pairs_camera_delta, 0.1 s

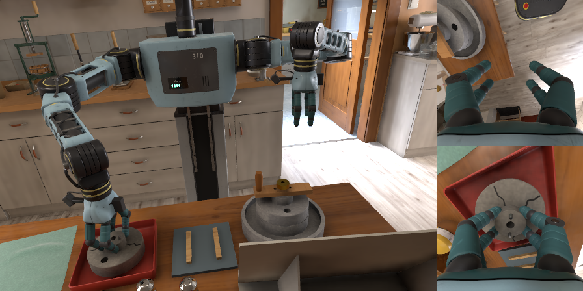R -252 225 663, 7 90 43, 18 -44 88, 26, tips 19 -21 130, 19 22 131, -19 25 131, -19 -24 131. L 243 -85 809, 7 90 43, 16 -44 88, 60, tips 18 38 131, 19 -38 131, -19 -38 131, -19 38 131. Base. Camera 1288, -7 -90 -43

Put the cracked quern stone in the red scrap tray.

R: position x=+1 y=+3 z=+2 rotation rx=-0.2 ry=+0.1 rz=-0.1 grip=-15 thumb thumb_x=-1 thumb_y=+23 thumb_z=-9 index index_x=+3 index_y=-41 index_z=-24 middle middle_x=+3 middle_y=-40 middle_z=-22 ring ring_x=+3 ring_y=+43 ring_z=-28 | L: position x=+0 y=-1 z=+1 rotation rx=-0.1 ry=+0.0 rz=+0.0 grip=+1 index index_x=+0 index_y=-1 index_z=+0 middle middle_x=+0 middle_y=+0 middle_z=+0 ring ring_x=+0 ring_y=+0 ring_z=+0 | base forward=+0 left=+0 turn_left=+0.0
